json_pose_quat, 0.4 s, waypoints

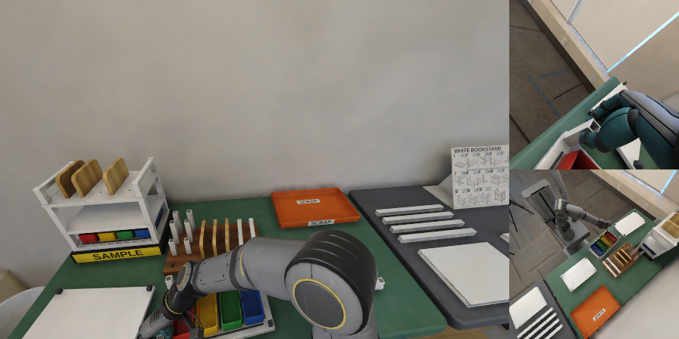R 270 347 823, -1 2 -100, -17 99 2, 13, tips 13 27 104, 17 53 105, 4 52 106. Base. Camera 29 149 1439, 85 -10 -52, -12 -99 0
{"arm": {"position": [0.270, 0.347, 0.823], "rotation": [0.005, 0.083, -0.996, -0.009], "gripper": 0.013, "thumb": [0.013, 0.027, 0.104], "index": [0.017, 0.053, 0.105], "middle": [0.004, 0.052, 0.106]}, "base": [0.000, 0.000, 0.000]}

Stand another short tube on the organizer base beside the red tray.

{"arm": {"position": [0.271, 0.347, 0.817], "rotation": [0.005, 0.082, -0.997, -0.009], "gripper": 0.012, "thumb": [0.013, 0.026, 0.104], "middle": [0.004, 0.052, 0.105]}}
